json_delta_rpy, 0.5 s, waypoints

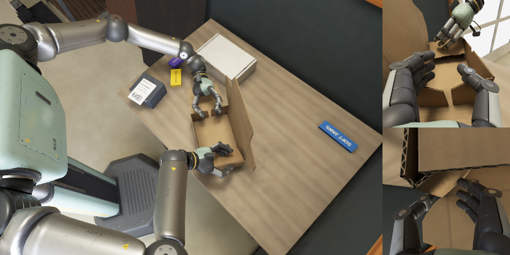R 593 -144 91, 79 -3 -61, 5 100 1, 37, tips 0 -29 145, 23 28 147, 0 27 147, -23 27 146. L 586 62 96, -5 -100 -7, -97 6 -24, 41, tips 0 30 145, 23 -28 147, 0 -29 147, -23 -29 147. Base. Camera 496 -374 967, 0 41 -91, 96 -25 -11

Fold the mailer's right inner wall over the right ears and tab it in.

{"right": {"position": {"x": 1.4, "y": -2.4, "z": 0.0}, "rotation": {"roll": -0.7, "pitch": -2.5, "yaw": -0.4}, "grip": 0.24, "thumb": {"thumb_x": 0.0, "thumb_y": 5.0, "thumb_z": 0.0}, "index": {"index_x": 0.0, "index_y": -3.2, "index_z": -0.3}, "middle": {"middle_x": 0.0, "middle_y": -5.0, "middle_z": 0.0}, "ring": {"ring_x": 0.0, "ring_y": -4.0, "ring_z": 0.0}}, "left": {"position": {"x": -3.4, "y": 0.8, "z": -9.7}, "rotation": {"roll": -0.1, "pitch": 0.7, "yaw": 0.3}, "grip": 0.36, "thumb": {"thumb_x": 0.0, "thumb_y": 4.5, "thumb_z": 0.5}, "index": {"index_x": 0.0, "index_y": 0.4, "index_z": 0.1}, "middle": {"middle_x": 0.0, "middle_y": -0.2, "middle_z": 0.0}, "ring": {"ring_x": 0.0, "ring_y": 1.0, "ring_z": -0.9}}, "base": {"forward": 0.2, "left": 0.2, "turn_left": 0.1}}
